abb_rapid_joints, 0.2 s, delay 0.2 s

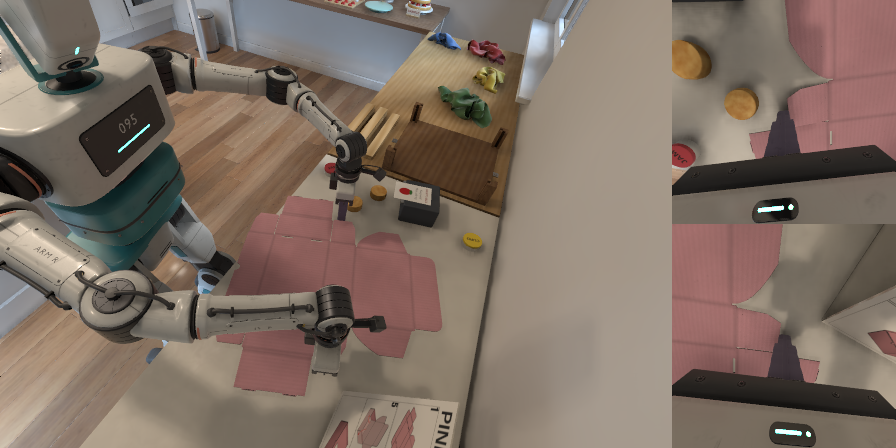R joints 82 18 -87 39 84 -84 14, 633 -226 12, 0 -1 -100, 14 -99 1, 0. L joints 82 27 -88 67 84 -86 48, 574 188 24, 0 1 -100, 14 -99 -1, 0. Torso joints 362. Base. Camera 652 -439 740, -9 63 -77, 97 24 8
T_ROB_R: MoveAbsJ [81.6,17.8,-87.1,39.5,84.3,-84.1,14.0], vmax, fine, tool0;
T_ROB_R: g_MoveTo 0.0;
T_ROB_L: MoveAbsJ [81.8,26.7,-87.8,66.7,83.6,-86.2,48.3], vmax, fine, tool0;
T_ROB_L: g_MoveTo 0.0;
Set_torso [362.1];
Set_base [0.0,0.0,0.0];

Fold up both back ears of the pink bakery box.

T_ROB_R: MoveAbsJ [81.3,17.5,-87.0,39.0,84.5,-83.9,13.7], vmax, fine, tool0;
T_ROB_R: g_MoveTo 0.4;
T_ROB_L: MoveAbsJ [85.5,23.1,-85.6,65.2,85.5,-90.3,49.9], vmax, fine, tool0;
Set_torso [363.0];
Set_base [-0.1,-0.1,0.0];
